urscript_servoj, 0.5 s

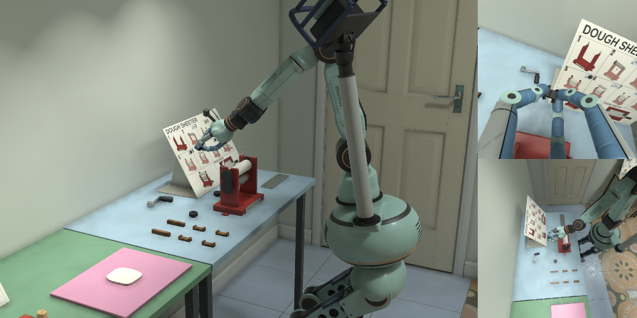R joints -11 -2 127 71 -19 41, 515 33 225, 78 -13 -61, -27 -95 -14, 12, tips 0 -25 148, 6 4 146, -8 5 147. Torso joints 191. Base. Camera -283 1997 835, 30 -91 -30, -95 -31 -1
servoj([-0.1992, -0.0279, 2.2126, 1.2413, -0.3245, 0.7208])
rq_move(233)
set_thumb([0.000, -0.025, 0.148])
set_index([0.006, 0.004, 0.146])
set_middle([-0.008, 0.005, 0.147])
set_torso([0.191])
set_base([0.000, 0.000, 0.0000])

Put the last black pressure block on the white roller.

servoj([-0.2597, -0.0932, 2.2529, 1.4560, -0.3713, 0.4987])
rq_move(255)
set_thumb([0.000, -0.014, 0.144])
set_index([0.002, -0.002, 0.142])
set_middle([-0.004, -0.002, 0.144])
